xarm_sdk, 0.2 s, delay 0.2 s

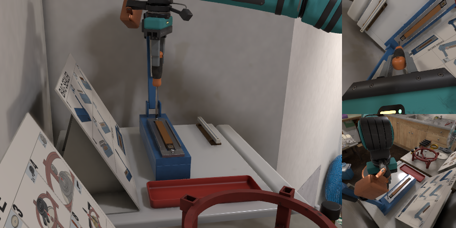R 646 -432 249, 0 -4 -100, 60 80 -3, 31. Camera 975 570 429, -33 -89 -31, -94 34 2
arm.set_servo_cartesian([646.2, -431.6, 248.6, -178.0, 1.2, 143.3])
arm.set_gripper_position(239)

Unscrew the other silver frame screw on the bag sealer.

arm.set_servo_cartesian([646.0, -434.0, 247.1, -178.2, -1.0, 203.6])
arm.set_gripper_position(167)
